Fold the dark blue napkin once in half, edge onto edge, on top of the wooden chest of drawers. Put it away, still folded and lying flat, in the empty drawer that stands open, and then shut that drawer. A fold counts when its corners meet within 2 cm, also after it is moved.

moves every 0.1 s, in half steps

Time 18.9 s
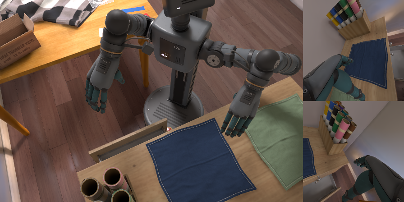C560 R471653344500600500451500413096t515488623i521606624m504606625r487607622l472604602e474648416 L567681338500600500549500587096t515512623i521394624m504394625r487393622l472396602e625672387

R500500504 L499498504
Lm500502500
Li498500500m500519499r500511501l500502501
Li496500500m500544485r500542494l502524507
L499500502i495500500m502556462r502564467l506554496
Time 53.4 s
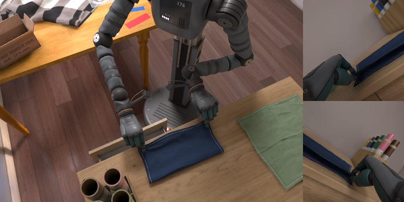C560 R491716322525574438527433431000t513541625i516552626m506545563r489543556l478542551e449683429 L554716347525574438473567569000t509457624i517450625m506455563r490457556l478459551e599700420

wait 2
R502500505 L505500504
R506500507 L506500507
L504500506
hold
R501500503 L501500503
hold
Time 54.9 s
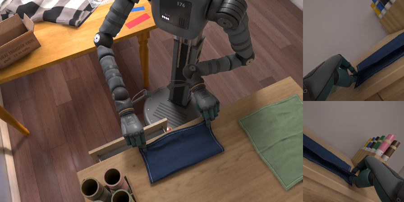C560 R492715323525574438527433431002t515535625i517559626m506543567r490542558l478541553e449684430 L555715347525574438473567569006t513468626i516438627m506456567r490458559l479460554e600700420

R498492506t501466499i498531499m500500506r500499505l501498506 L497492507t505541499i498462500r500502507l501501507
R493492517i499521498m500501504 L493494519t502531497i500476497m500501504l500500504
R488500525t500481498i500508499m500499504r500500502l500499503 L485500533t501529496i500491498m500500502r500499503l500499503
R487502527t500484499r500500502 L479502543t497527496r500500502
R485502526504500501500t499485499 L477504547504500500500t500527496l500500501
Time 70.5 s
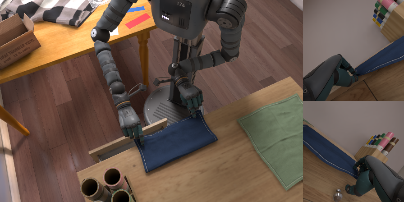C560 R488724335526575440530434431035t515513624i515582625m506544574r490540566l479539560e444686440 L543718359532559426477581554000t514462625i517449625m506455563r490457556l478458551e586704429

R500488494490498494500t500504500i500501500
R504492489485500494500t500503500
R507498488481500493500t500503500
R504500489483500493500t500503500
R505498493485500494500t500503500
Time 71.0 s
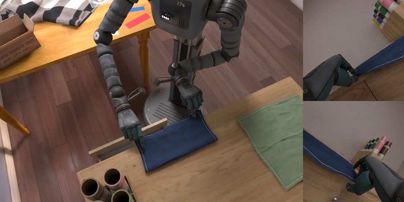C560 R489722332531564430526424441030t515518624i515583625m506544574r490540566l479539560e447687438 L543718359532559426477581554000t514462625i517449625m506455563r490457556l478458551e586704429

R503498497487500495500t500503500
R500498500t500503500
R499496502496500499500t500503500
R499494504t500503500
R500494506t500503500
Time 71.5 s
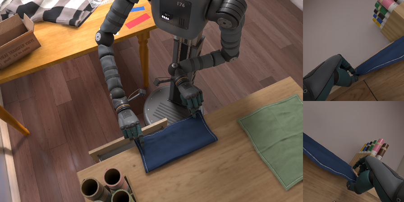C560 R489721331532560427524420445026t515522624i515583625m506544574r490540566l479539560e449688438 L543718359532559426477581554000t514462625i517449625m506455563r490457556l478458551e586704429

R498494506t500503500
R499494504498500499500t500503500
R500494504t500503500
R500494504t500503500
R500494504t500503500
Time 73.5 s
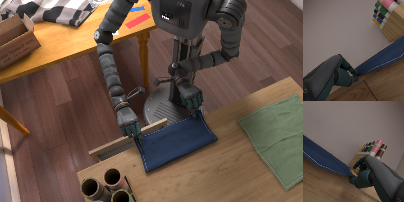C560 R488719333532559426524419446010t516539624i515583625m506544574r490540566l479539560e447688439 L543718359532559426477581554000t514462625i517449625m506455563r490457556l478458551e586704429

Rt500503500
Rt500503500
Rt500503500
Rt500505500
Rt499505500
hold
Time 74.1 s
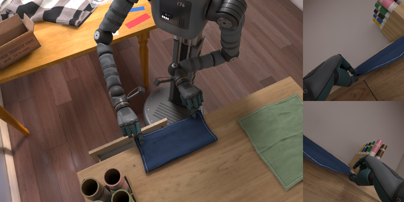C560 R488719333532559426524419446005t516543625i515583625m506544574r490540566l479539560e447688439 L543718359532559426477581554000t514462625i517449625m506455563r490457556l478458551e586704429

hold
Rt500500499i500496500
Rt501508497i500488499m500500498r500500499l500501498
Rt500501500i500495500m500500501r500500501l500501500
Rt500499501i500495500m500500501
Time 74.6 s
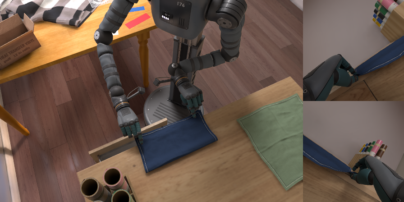C560 R488719333532559426524419446000t515549624i515575625m506544574r490540566l479540559e447688439 L543718359532559426477581554000t514462625i517449625m506455563r490457556l478458551e586704429

Rt500497502i500496501m500500501r500500501l500500501
Ri500496500
Rt500501500i500496500
Ri500495500
hold
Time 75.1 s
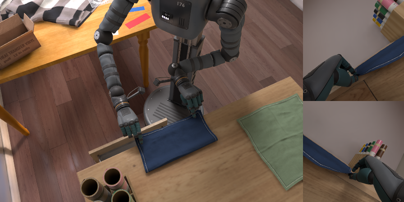C560 R488719333532559426524419446000t515546625i515570625m506544574r490540566l479540560e447688439 L543718359532559426477581554000t514462625i517449625m506455563r490457556l478458551e586704429

Ri500495500
Ri500495500
Ri500495500
Ri500495500
Ri500494500
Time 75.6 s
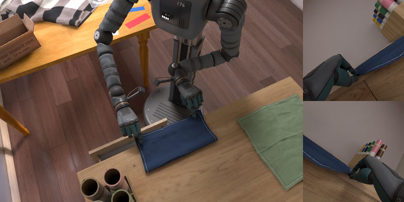C560 R488719333532559426524419446000t515546625i516563626m506544574r490540566l479540560e447688439 L543718359532559426477581554000t514462625i517449625m506455563r490457556l478458551e586704429

Ri500494500
Ri501494500
Ri501493499
Ri501492499
Ri501492499
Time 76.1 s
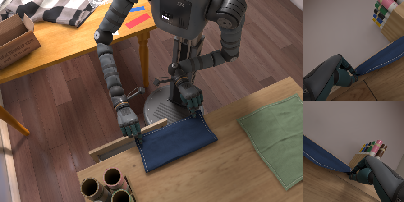C560 R488719333532559426524419446000t515543626i516558627m506544574r490540566l479540560e447688439 L543718359532559426477581554000t514462625i517449625m506455563r490457556l478458551e586704429

Rt500506498i501494498
Rt501514496i502488496m500500498r500500498l500500499
Rt501521493i503482493m500500497r500500497l500500497
R501498503t502522492i504479492l501500497 L501498503
R501496503m500500497r500500497
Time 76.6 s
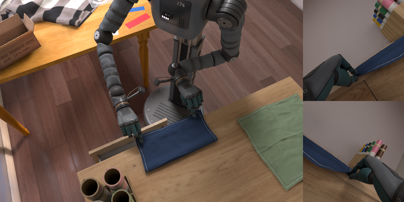C560 R488719333532559426524419446000t516546625i523556627m506545572r490540564l479540557e447688439 L543718359532559426477581554000t514462625i517449625m506455563r490457556l478458551e586704429

R501494503498500499500t501521492m500500497r500500497l501501498 L499496502500502500500
R501492503i494483492m500500497l500500498 L499492502
R499486502502502501500i493489494m500500497r500500497l500500498 L498486499502502501500
R496478500506502502500t506512495m500500497r500500497l500500498 L496480499504504501500
R493466497509502504500i498487494m500500497l500501498 L494468500507506503500
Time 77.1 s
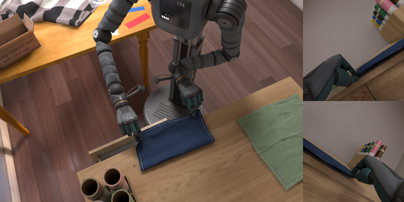C560 R487715333531561427524421444000t506553621i519551625m506548569r491540559l479540554e446688440 L542715359529561426478579557000t514462625i517449625m506455563r490457556l478458551e587704429

R489458496511502504500m501500498r500501497l500501498 L492460499511508504500
R490464498509502504500t511512496l500501498 L492466499510508506500
R494476500507500503500 L494476498507506505500
R498486499r499501499l500501499 L498488499
Rl500501499
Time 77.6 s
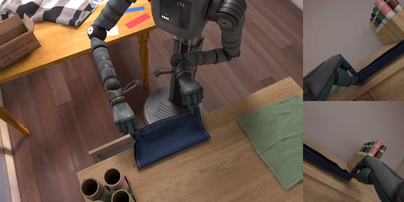C560 R485709332529567432526426438000t505553621i519551625m506549568r490541557l478542551e442683440 L540708358523567429478574563000t513462625i517450625m506455563r490457556l478458551e587704429

Rr499501499
Rr500502499
hold
hold
hold
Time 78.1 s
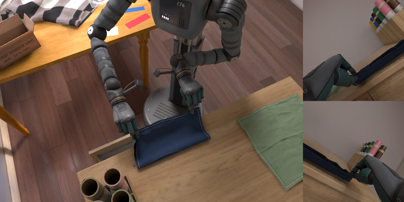C560 R485709332529567431526426438000t505553621i519551625m506549568r490543556l478542551e442683440 L540708358523567429478575563000t513462625i517449625m506455563r490457556l478458551e588704429

hold
hold
hold
hold
hold
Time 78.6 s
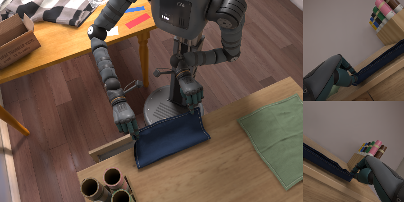C560 R485709332529567431526426438000t505553621i519551625m506549568r490543556l478542551e442683440 L540708358523567429478575563000t513462625i517449625m506455563r490457556l478458551e588704429

hold
hold
hold
hold
hold
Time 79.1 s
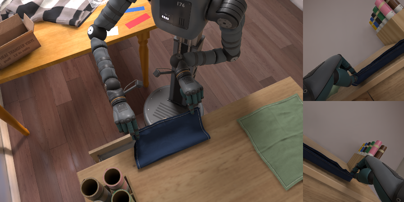C560 R485709332529567431526426438000t505553621i519551625m506549568r490543556l478542551e442683440 L540708358523567429478575563000t512461625i517450625m506455563r490457556l478458551e588704429

hold
hold
hold
hold
hold
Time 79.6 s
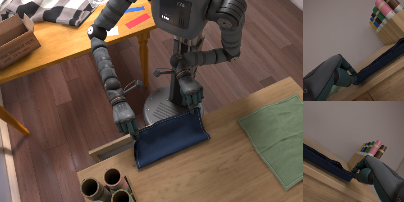C560 R485709332529567431526426438000t505553621i519551625m506549568r490543556l478542551e442683440 L540708358523567429478575563000t511461624i517451625m506455563r490457556l478458551e588704429

Lt506480493
hold
hold
hold
Lt507480493
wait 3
Li503518492
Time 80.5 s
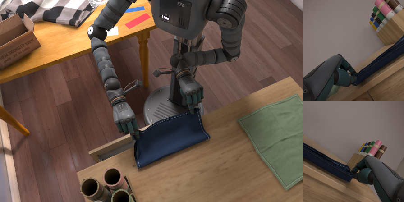C560 R485709332529567431526426438000t505553621i519551625m506549568r490543556l478542551e442683440 L540708358523567429478575563000t510460624i517451625m506455563r490457556l478458551e588704429

hold
hold
hold
hold
hold
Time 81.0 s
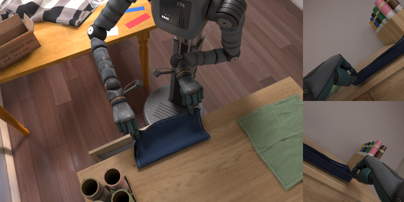C560 R485709332529567431526426438000t505553621i519551625m506549568r490543556l478542551e442683440 L540708358523567429478575563000t511460624i518451625m506455563r490457556l478458551e588704429

hold
hold
R490490498504502501500 L488490497504504501500
R479480494510504506500 L475480492507508503500
R468472489516506508500 L460472486513514505500
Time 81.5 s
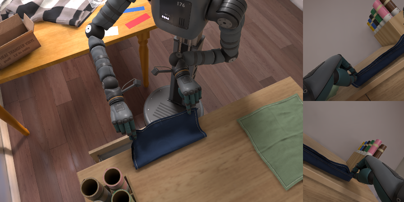C560 R482706331526571435526430434000t505553621i519551625m506549568r490543556l478542551e440681439 L536706357519570431480571567000t511460624i518451625m506455563r490457556l478458551e585704428

R456466485520508508500 L450468485516518508500e465512465
R448464484523508507500 L444466484518520509500e460512448
R443466486525510508500 L441466485520524508500e450510457
R440470494524512510500e470406478 L440470494523526507500e444506474
R441476503524512510500e476400480 L441476503523524507500e441504481
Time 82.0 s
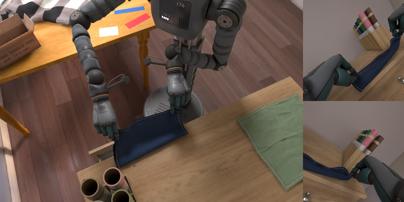C560 R466698328514586450524448418000t505553621i519551625m506549568r490543556l478542551e431660433 L519698354500583445491555583000t511460624i518451625m506455563r490457556l478458551e573707419

R440482511524512510500e483408489 L444484510523524507500
R444488517525512508500e491422490 L447490516526524506500
R451498526527514508500e494442500 L451498526526522506500e458498475
R456508536527514508500e494462504 L456508534526522506500e474496473
R465518544529514509500 L464520542526522504500e490498477
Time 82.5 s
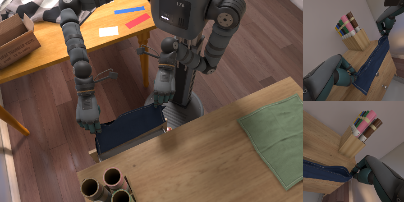C560 R450699335502596472516472405000t505553621i519551625m506549568r490543556l478542551e427642433 L504698361486594468508533594000t510459624i518451625m506455563r490457556l478458551e561707414

R472528549529514509500 L468530550525522503500e500500489
R480538550529514507500 L478540550525518503500e509502510
R486544546529512507500 L486546546525516503500
R494540536524510505500 L492540538519512501500
R499530525516506502500 L496530526513508501500
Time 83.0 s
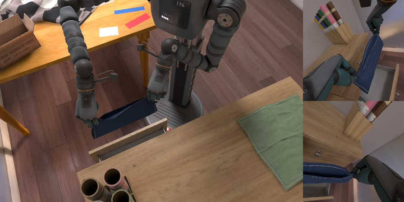C560 R445709348495600497506497400000t505553621i519551625m506549568r490543556l478542551e427640434 L498709374481598490522514597000t510459624i518451625m506455563r490457556l478458551e563707417

R499516513508504501500 L499516513508504501500
hold
R504500501 L502500501
hold
hold
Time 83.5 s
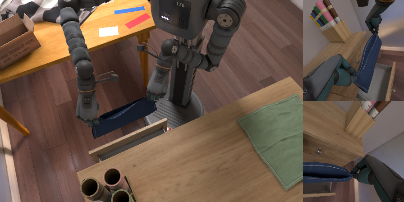C560 R445711349495600499504500400000t505553621i519551625m506549568r490543556l478542551e427640434 L498710375481598493523512597000t510459624i518451625m506455563r490457556l478458551e564707418

L504498501
hold
hold
hold
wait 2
R502500501 L502502501
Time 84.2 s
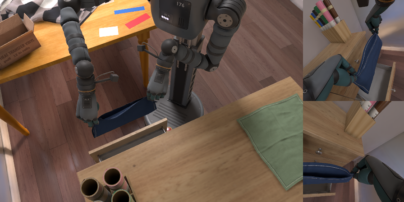C560 R445711349495600499504499400000t505553621i519551625m506549568r490543556l478542551e427640434 L498710375481598493523512597000t510459624i518451625m506455563r490457556l478458551e564707418

R502506501e501506496 L502508501e500508496
R504514501e501514496 L504514501e500516496
R504518501e501522496 L504518501e499522497
R502522501e501526496 L502524501e498526499
R502530501e501534496 L502532501e498534499
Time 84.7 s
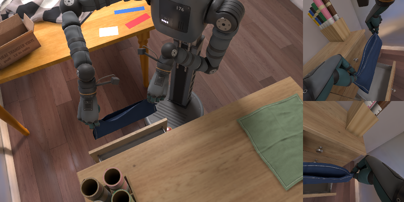C560 R445716349495600499504500400000t505553621i519551625m506549568r490543556l478542551e427645434 L498716375481598493523512597000t510459624i518451625m506455563r490457556l478458551e565711418

R502538501e501540496 L502538501e499540497
R504542501e501544496 L502542501e501540498
R504546501e501546496 L502548501e506540502
R504548501e502544494 L504548501e506540502
R501542503e501542496 L504542501e501540498
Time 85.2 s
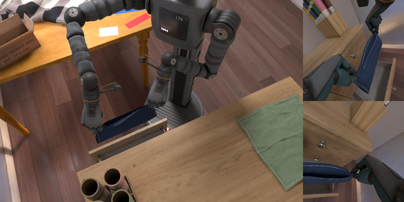C560 R445729349495600499504500400000t505553621i519551625m506549568r490543556l478542551e427656433 L498728375481598493523512597000t510459624i518451625m506455563r490457556l478458551e566722418

R502538501e501542498 L502538501e499540497
R502538501e501542496 L502538501e499540497
R504536501e501540496 L502536501e496540499
R504536501e501538498 L502538501e498540499
R501538503e501540496 L502540501e501540498
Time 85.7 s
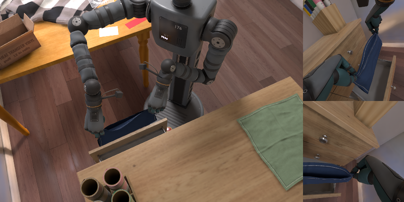C560 R445740349495600499504499400000t505553621i519551625m506549568r490543556l478542551e427667433 L498739375481598493523512597000t510459624i518451625m506455563r490457556l478458551e566733418

R501538503e501540498 L503538503e499540497
R502540501e501542496 L503538503e498540499
R502538501e501542496 L502538501e498540499
R504536501e501540496 L502538501e499540497
R504536501e501540498 L502536501e497540497
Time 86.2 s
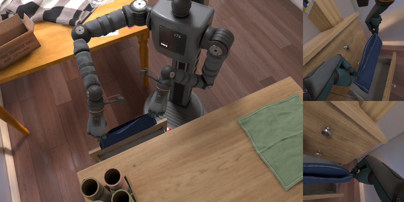C560 R445751349495600499504500400000t505553621i519551625m506549568r490543556l478542551e427678433 L498750375481598493523512597000t510459624i518451625m506455563r490457556l478458551e566744418

R502540501e501542496 L502540501e500540500
R502538501e501540498 L502538501e498540499
R502540501e501540496 L502540501e501540498
R501538503e501540498 L502540501e501540498
R501538503e501542498 L502540501e500540500
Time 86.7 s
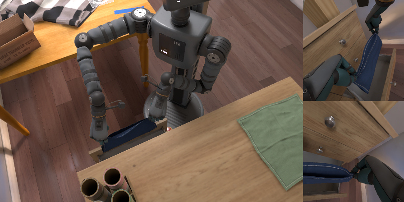C560 R445761349495600499504500400000t505553621i519551625m506549568r490543556l478542551e427689433 L498760375481598493523512597000t510459624i518451625m506455563r490457556l478458551e566755418

R502536501e501540498 L502538501e498540499
R502538501e501540496 L502536501e499540497
R504538501e501540496 L502536501e499540497
R504536501e501540496 L502536501e498540499
R502536501e501540498 L502538501e498540499
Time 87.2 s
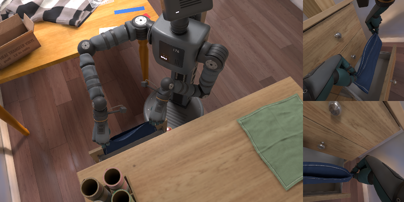C560 R445773349495600499504500400000t505553621i519551625m506549568r490543556l478542551e427700433 L498772375481598493523512597000t510459624i518451625m506455563r490457556l478458551e565766418

R502538501e501542496 L502540501e500540500
R502538501e501540496 L502540501e501540498
R502536501e501540498 L502538501e499540497
R502538501e501540498 L502538501e499540497
R501540503e501542498 L502538501e500540500
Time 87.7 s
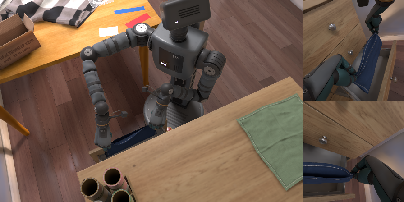C560 R445782349495600499504499400000t505553621i519551625m506549568r490543556l478542551e427711433 L498782375481598493523512597000t510459624i518451625m506455563r490457556l478458551e566777418

R502540501e501542496 L502540501e500540500
R502538501e501540496 L501538503e500540500
R502536501e501540498 L502538501e498540499
R502538501e501540498 L502538501e499540497
R502540501e501542498 L502538501e501540498
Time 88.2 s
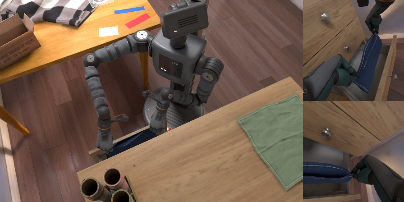C560 R445795349495600499504500400000t505553621i519551625m506549568r490543556l478542551e427722433 L498794375481598493523512597000t510459624i518451625m506455563r490457556l478458551e566788418

R502536501e501540498 L502538501e500538500
R501534503e501538498 L502536501e498538499
R501536503e501538498 L502536501e498538499
R502538501e501538496 L502536501e499538497
R502536501e501538496 L502536501e499540497
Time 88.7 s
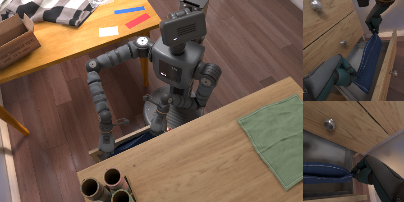C560 R445805349495600499504500400000t505553621i519551625m506549568r490543556l478542551e427733433 L498804375481598493523512597000t510459624i518451625m506455563r490457556l478458551e566799418

R502530501e501536498 L502532501e494540498
R502524501e500534500 L502526501e491538496
R502516501e501524498 L502518501e493526497
R502510501e501514498 L499512502e498514499
Le501504498
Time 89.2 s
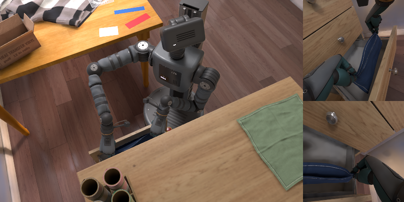C560 R445810349495600499504499400000t505553621i519551625m506549568r490543556l478542551e427740434 L498810375481598493523512597000t510459624i518451625m506455563r490457556l478458551e564807418

hold
R500502500
hold
hold
hold
R502512505507500503500 L501514503504500500500
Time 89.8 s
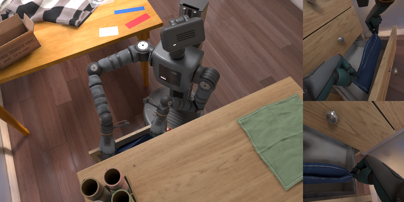C560 R445811349495600499504499400000t505553621i519551625m506549568r490543556l478542551e427740434 L498810375481598493523512597000t510459624i518451625m506455563r490457556l478458551e564807417

R501526509516502504500 L502530507513498501500
R499540513522506504500 L501544509520496499500
R499550513524506505500 L500552511524494494500
R504554506519506505500 L504554506523490490500e494500493
R510552497513506505500 L508552497518486488500e496500477
